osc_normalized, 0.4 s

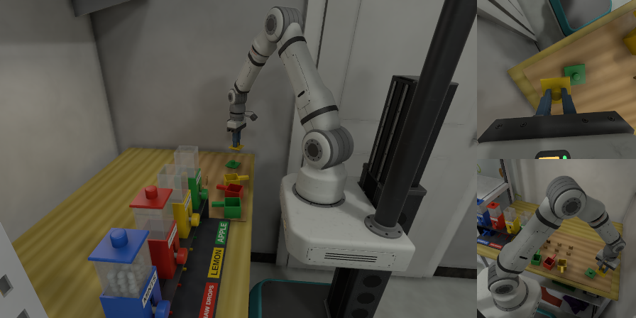R 358 -403 103, 0 1 -100, 38 93 1, 19. Base. Camera 275 688 549, 6 -90 -43, -100 -8 2

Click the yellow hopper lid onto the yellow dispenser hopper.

[0.071, 0.452, 0.344, 0.012, -0.033, 0.062, 0.80, 0.000, 0.000, 0.000]
